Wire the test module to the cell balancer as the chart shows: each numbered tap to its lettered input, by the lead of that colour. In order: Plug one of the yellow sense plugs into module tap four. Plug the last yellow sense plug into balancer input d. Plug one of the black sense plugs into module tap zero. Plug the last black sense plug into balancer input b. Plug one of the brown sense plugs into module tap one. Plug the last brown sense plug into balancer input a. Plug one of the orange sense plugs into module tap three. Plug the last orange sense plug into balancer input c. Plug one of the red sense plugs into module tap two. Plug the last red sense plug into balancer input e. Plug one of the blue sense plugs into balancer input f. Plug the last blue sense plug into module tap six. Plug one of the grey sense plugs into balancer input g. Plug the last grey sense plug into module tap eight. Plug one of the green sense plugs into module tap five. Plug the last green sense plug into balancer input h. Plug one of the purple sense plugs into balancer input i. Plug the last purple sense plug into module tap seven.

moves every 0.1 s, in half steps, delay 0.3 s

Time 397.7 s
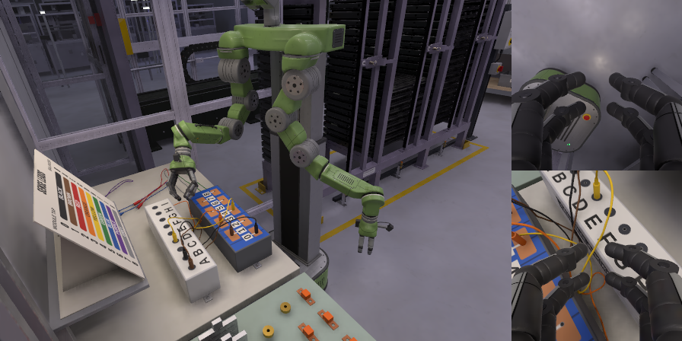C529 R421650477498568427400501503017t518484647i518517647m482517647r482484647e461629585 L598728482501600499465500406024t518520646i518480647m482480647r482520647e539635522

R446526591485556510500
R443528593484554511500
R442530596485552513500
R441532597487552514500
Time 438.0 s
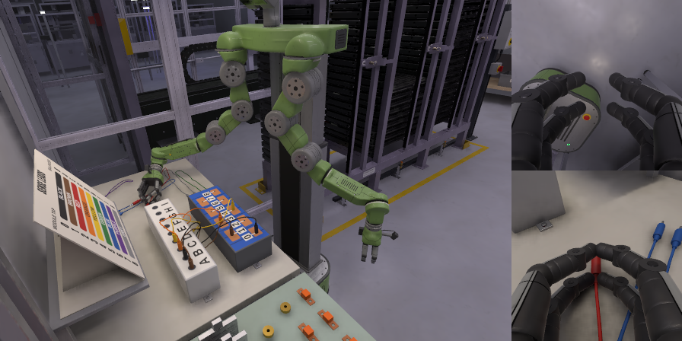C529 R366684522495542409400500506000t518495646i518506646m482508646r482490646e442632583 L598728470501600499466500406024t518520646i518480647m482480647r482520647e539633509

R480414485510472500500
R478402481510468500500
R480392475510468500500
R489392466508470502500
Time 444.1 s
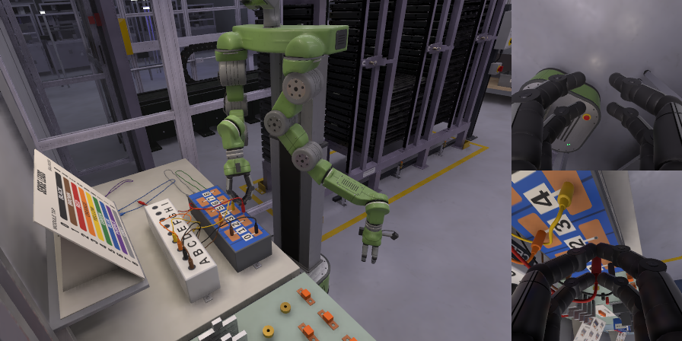C529 R477651465510591459598500522000t518495646i518506646m482507646r482490646e469628560 L598728470501600499466500406024t518520646i518480647m482480647r482520647e540632509

R499510503
R499512503
R499512503
R499510503
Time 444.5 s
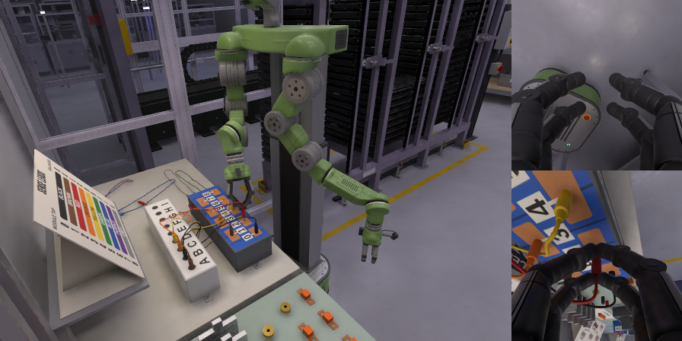C529 R477656465510591459598500522000t518495646i518506646m482507646r482490646e469630561 L598728470501600499466500406024t518520646i518480647m482480647r482520647e540632509

R499508503
hold
hold
hold
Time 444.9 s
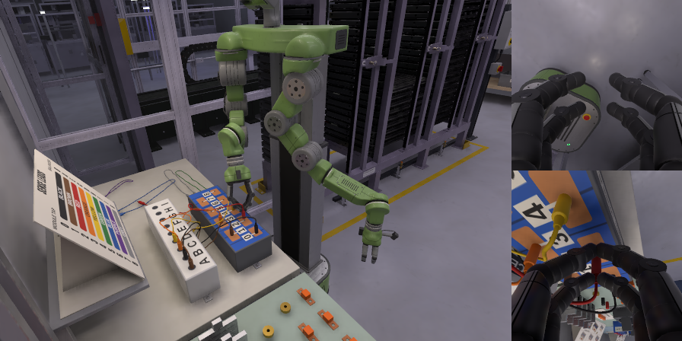C529 R477657465510590458598500522000t518495646i518506646m482507646r482490646e469631562 L598728470501600499466500406024t518520646i518480647m482480647r482520647e540632509

R498510501t500513493i500481490m500480490r500521490
R498518501t500514493i500480489m500479489r500522489
R499524503i500479489
R499524503t500514493
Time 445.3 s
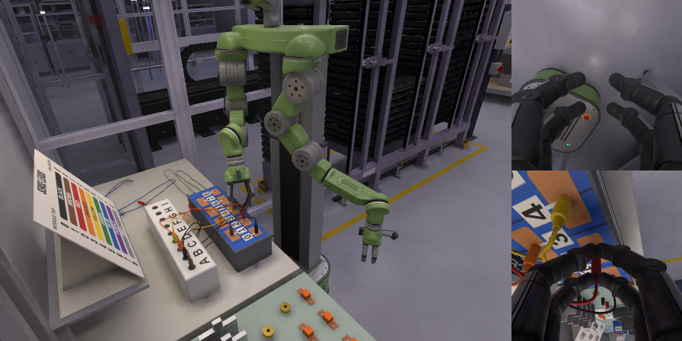C529 R477657465510590458598500522000t518495646i518506646m482507646r482490646e469631562 L598728470501600499466500406024t518520646i518480647m482480647r482520647e540632509

R498530504r500522489
R498534504m500478489
R498528504
Rt500510495i500484492m500483492r500517492
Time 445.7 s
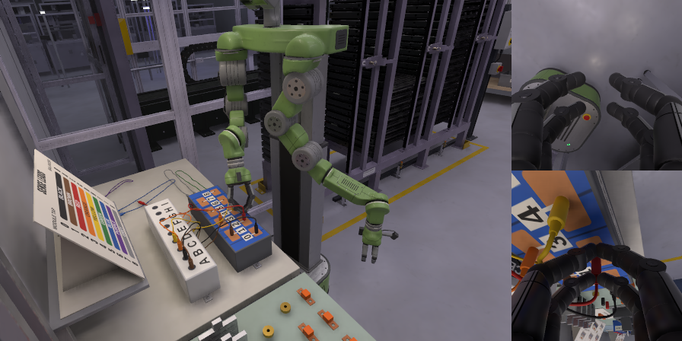C529 R477660465510590457598500522000t518495646i518505646m482507646r482491646e469632563 L598728471501600499466500406024t518520646i518480647m482480647r482520647e540632509

Rt500506497i500491496m500489496r500511496
Rt500504498i500494497m500493497r500508497
R498524504
R498518504t500501499i500497498m500496499r500505499
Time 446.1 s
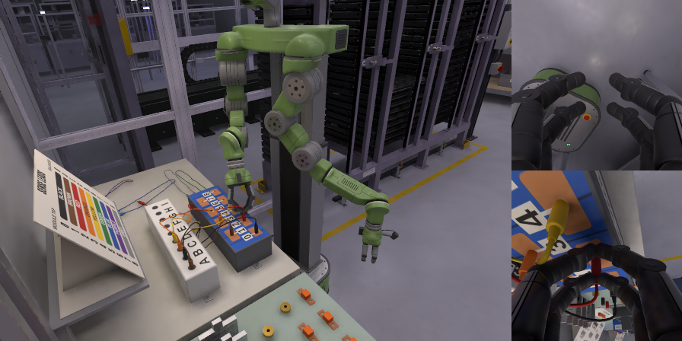C529 R477660465510589456598500522000t518495646i518505646m482507645r482491646e469633564 L598728471500600499466500406024t518520646i518480647m482480647r482520647e540632509

R498510504t500495500i500504500m500503501r500498501
R499504503t500491500i500509500m500508501r500494501
R499498503t500495501i500505501m500504501r500498501
R499484503t500491501i500509501m500509501r500492501
R497470507t500490501i500508501m500508501r500490501
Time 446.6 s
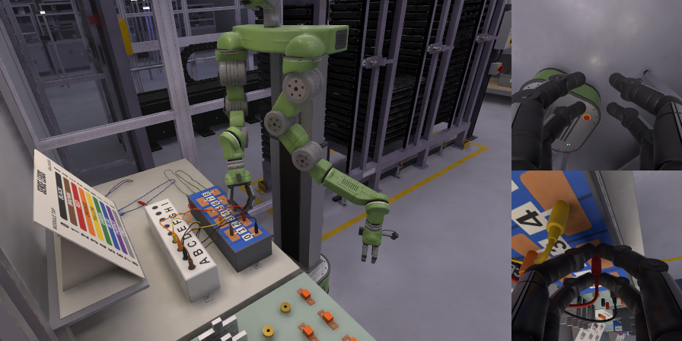C529 R477660465510590457598500522000t518491646i518508646m482509646r482490646e469632564 L598728470500600499466500406024t518520646i518480647m482480647r482520647e540632509

R496446512500502500500t500493500r500493500
R495426521502506499500t500498500i500504500m500503500 Le498506501
R497406527503514498500
R492396527507522495500
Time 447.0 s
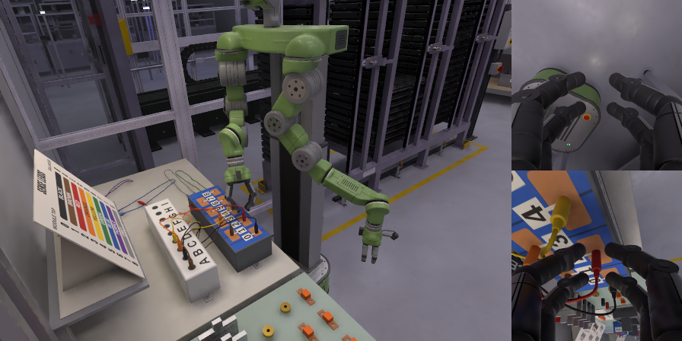C529 R477657466510591459598500522022t518480647i518518647m482519647r482481647e469631563 L598728470501600500466500406024t518520646i518480647m482480647r482520647e540632509

R472400522509530492500
R444412514509536489500
R417442504509538489500
R398472493508536490500
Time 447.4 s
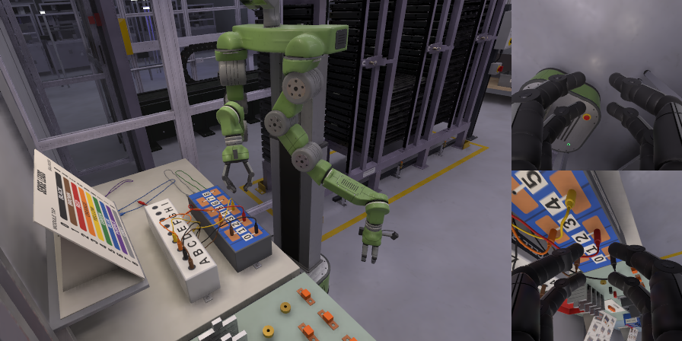C529 R475637471507591460599497510025t518480647i518520647m482520647r482479647e469624561 L598728470501600500466500406024t518520646i518480647m482480647r482520647e540632509

R393510486504530492500
R397538484504520495500
R410566486501510497500
R426580491
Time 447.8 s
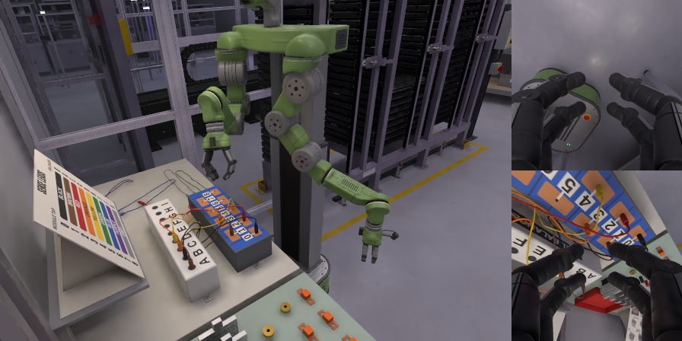C529 R455628470504593464598488482025t518480647i518520647m482520647r482479647e463613556 L598728470500600499466500406024t518520646i518480647m482480647r482520647e540632509

R451586495498502501500
R474582498
R491564501
R499540503
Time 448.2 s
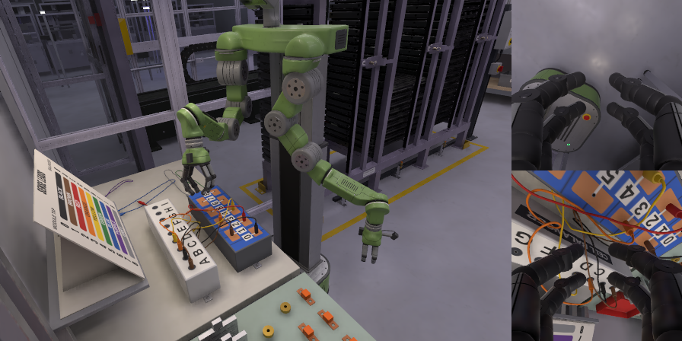C529 R440641467505593465596486477025t518480647i518520647m482520647r482479647e459617554 L598728470501600499466500406024t518520646i518480647m482480647r482520647e540632509

R502518503
R502506503
hold
hold
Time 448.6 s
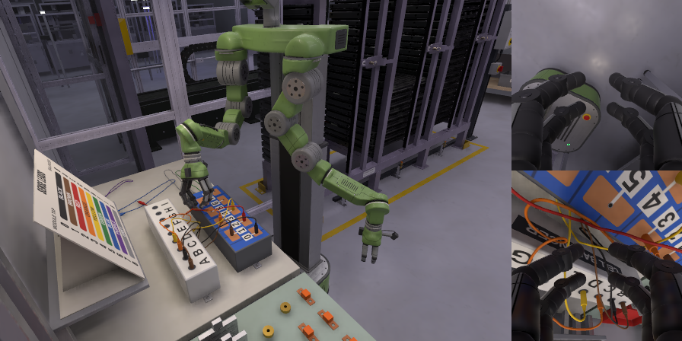C529 R438653467504593464596487477025t518480647i518520647m482520647r482479647e459623556 L598728470501600499466500406024t518520646i518480647m482480647r482520647e540632509

B500499500
B497492500
B492478500
B487463500
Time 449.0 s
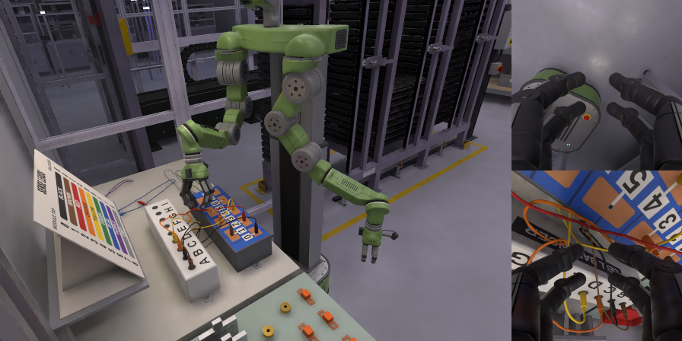C529 R438653467504593464596487477025t518480647i518520647m482520647r482479647e459624557 L598728470501600500466500406024t518520646i518480647m482480647r482520647e540632509

B483452500
B481447500
B481448499
B484455499
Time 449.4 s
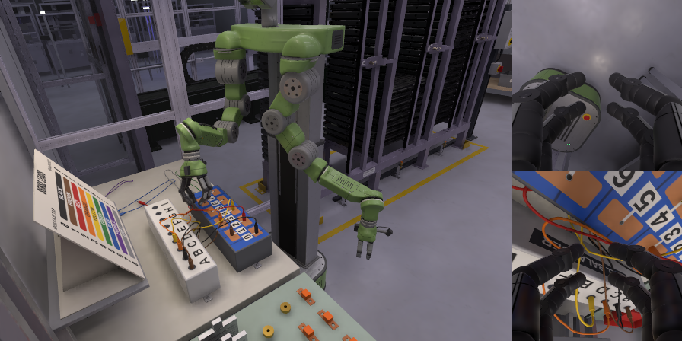C529 R433654479504593464596487477025t518480647i518520647m482520647r482479647e454624571 L593729483500600500466500406024t518520646i518480647m482480647r482520647e534632522

B489467500
R505502489501500502500 B495484501
hold
hold
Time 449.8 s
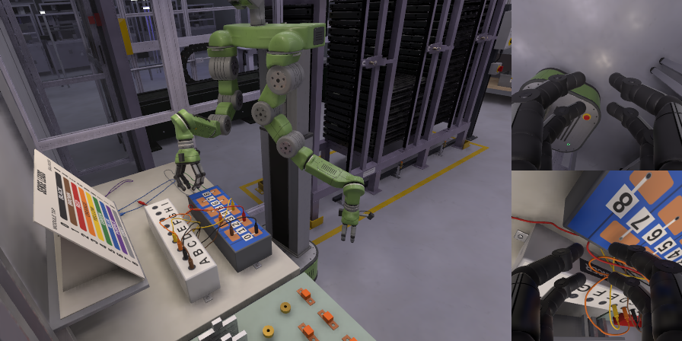C529 R425653499504593464596487477025t518480647i518520647m482520647r482479647e447624586 L585727502501600499465499406024t518520646i518480647m482480647r482520647e528633537

hold
hold
R497496509
hold
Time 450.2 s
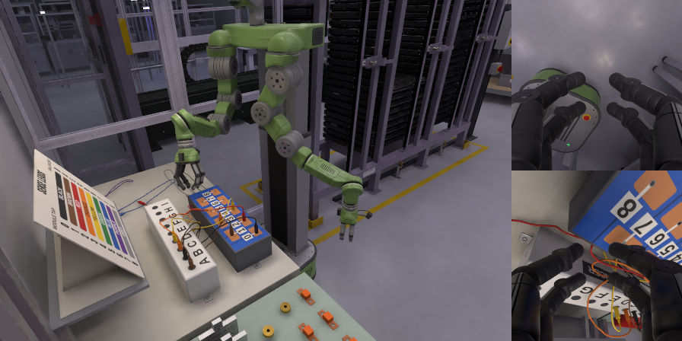C529 R425654499503593464596488477025t518480647i518520647m482520647r482479647e445624589 L585729502500600500466500406024t518520646i518480647m482480647r482520647e526633541

hold
hold
hold
hold
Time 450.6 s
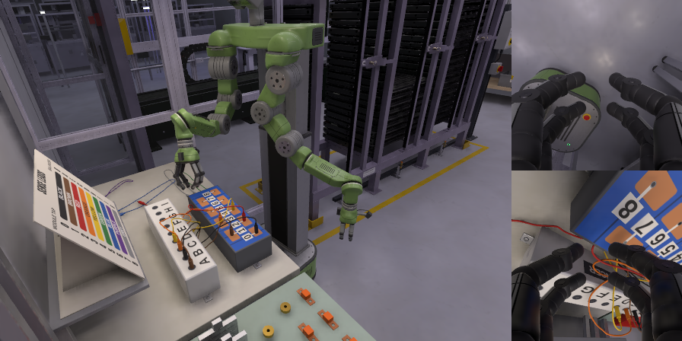C529 R424653500503593464596487477025t518480647i518520647m482520647r482479647e445624589 L584728503501600499466500406024t518520646i518480647m482480647r482520647e526632541

R488498508
R474498515500504500500
R454498525504516499500
R439498532509532499500
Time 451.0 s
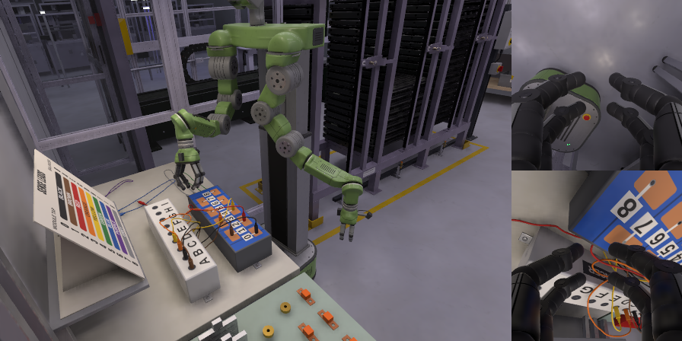C529 R424653499503593464596488477025t518480647i518520647m482520647r482479647e445624589 L585728502501600500466500406024t518520646i518480647m482480647r482520647e526633541

R432496532513548498500
R431496531515556497500
R433500529517560496500
R436506527515560494500
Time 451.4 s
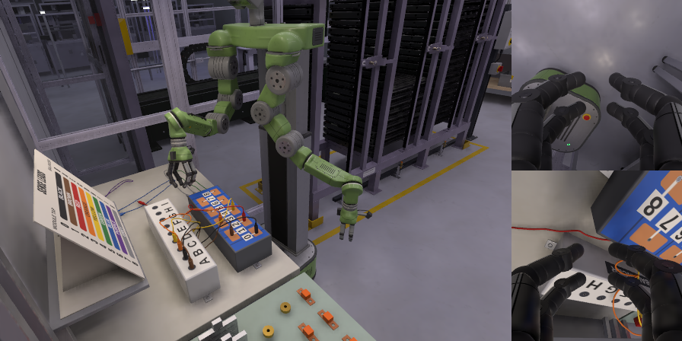C529 R414653504499595468591488461025t518480647i518520647m482520647r482479647e443623590 L585728503501600499466500406024t518520646i518480647m482480647r482520647e526632541

R437514524514560493500
R435520523513560491500
R437524522512560489500
R437528522511560488500
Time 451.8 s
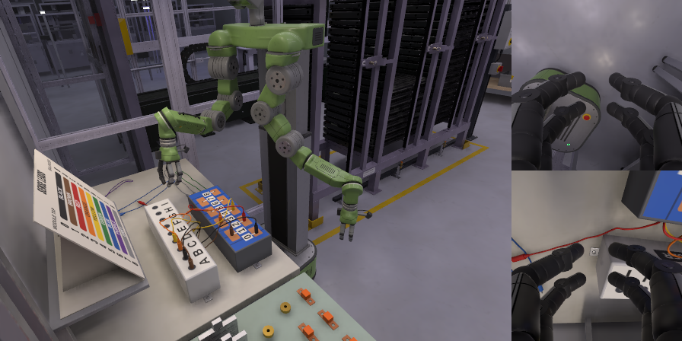C529 R398655511492598483562492422025t518480647i518520647m482520647r482479647e438617586 L585728503501600499466500406024t518520646i518480647m482480647r482520647e526632541

R437532522508560487500
R437536522505558487500
R437538522505558487500
R437540522504556485500
